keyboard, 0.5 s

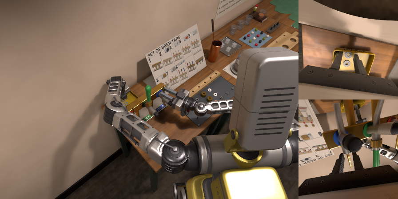R 57 869 646, -85 0 53, -53 0 -85, 26. L -190 1040 718, 1 99 15, 76 -11 64, 34. Base. Camera 1052, -2 82 57, 100 3 0

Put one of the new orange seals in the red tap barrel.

R> d25 r1 s15 i1 q1 L> d6 r65 s10
